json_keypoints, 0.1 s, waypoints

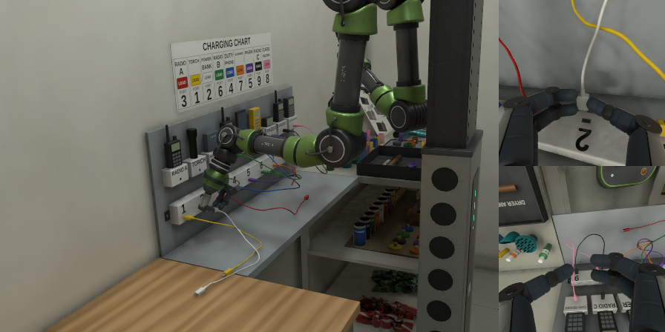R 334 -435 281, 23 0 -97, 1 100 0, 21, tips 0 -19 130, 12 19 130, -12 18 130. L 531 189 94, 27 -24 -93, 19 96 -19, 11, tips 0 15 130, 12 -14 129, -12 -12 131. Base. Camera -310 1416 646, 48 -83 -27, -87 -49 -6
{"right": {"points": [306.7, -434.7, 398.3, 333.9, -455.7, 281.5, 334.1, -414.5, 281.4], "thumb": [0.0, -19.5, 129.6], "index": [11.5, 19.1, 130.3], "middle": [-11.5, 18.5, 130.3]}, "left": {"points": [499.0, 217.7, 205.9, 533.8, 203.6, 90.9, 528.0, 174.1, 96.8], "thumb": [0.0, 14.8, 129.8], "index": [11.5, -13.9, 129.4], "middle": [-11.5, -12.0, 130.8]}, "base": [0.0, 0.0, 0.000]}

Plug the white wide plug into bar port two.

{"right": {"points": [307.3, -433.5, 398.1, 334.4, -455.0, 281.4, 334.6, -413.9, 281.1], "thumb": [0.0, -19.4, 129.7], "index": [11.5, 19.0, 130.2], "middle": [-11.5, 18.4, 130.4]}, "left": {"points": [509.9, 217.2, 213.0, 540.8, 200.9, 97.7, 538.0, 181.5, 101.4], "thumb": [0.0, 10.4, 128.1], "index": [11.5, -6.3, 124.7], "middle": [-11.5, -6.2, 127.0]}, "base": [0.0, 0.1, 0.000]}
